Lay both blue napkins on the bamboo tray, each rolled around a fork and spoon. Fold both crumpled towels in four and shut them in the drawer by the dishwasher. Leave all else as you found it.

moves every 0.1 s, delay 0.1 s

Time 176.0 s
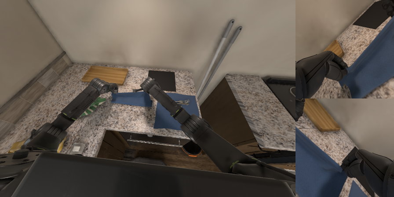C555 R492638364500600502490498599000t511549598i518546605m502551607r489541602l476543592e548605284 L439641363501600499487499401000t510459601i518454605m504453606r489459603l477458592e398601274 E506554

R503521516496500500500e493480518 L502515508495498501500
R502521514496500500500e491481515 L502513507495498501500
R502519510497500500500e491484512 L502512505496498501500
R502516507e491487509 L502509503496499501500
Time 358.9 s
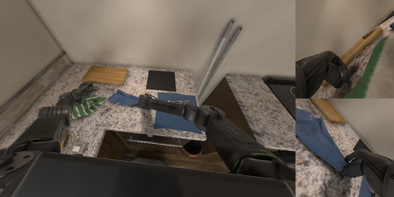C555 R489650344500600501497499600000t513549598i522546605m503540603r490541602l477542592e560595291 L383653383517582554475557421000t515467591i516456591m506462552r492464546l481465542e405592291 E506554

Lt500502500i500498500
hold
hold
L502498497t500503500i500497500e500506495
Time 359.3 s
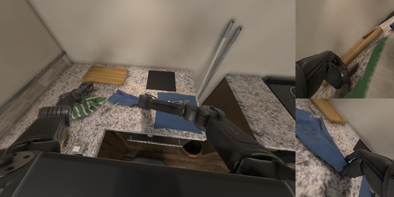C555 R489650344500600501497499600000t513549598i522546605m503540603r490541602l477542592e560595291 L383653383517582554475557421000t515469591i516454592m506462552r492464546l481465542e405592291 E506554

L502498496t500501500i500500499e499508492
Lt500504500i499495500m500501502r500500501l500500501e498509489
L502497495t500501500i499498500m500501505r500501503l501502502
L502497495t500505499i499494500m500502506l501501504
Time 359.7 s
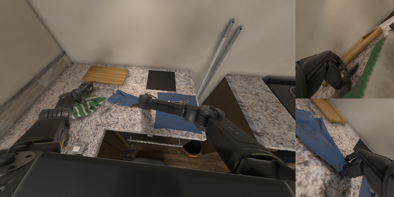C555 R489650344500600501497499600000t513549598i522546605m503540603r490541602l477542592e560595291 L383653383517582554475557421001t515471591i516452591m506462552r492464547l481465542e405594289 E506554

L502496495t500502499i500498500m500501506r500501505l500501503
L501496495t500505500i500495500m500500505l500500505
L501497495i500497500
L501496495t499506501i499494500m499499503r500500502
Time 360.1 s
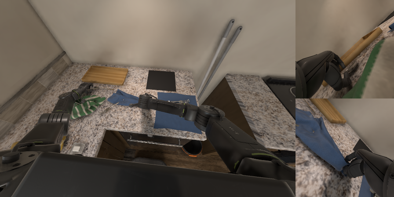C555 R489650344500600501497499600000t513549598i522546605m503540603r490541602l477542592e560595292 L383652382517582554475557421006t515475590i515447591m506464560r492465552l482467547e403597285 E506554

L501496494t499503500i499497500
L500490492t499504500i499496500r500500502
L500481489t500501499i500499500l501500501e489510474
L502473486499500501500t500501500i500498500e482508467
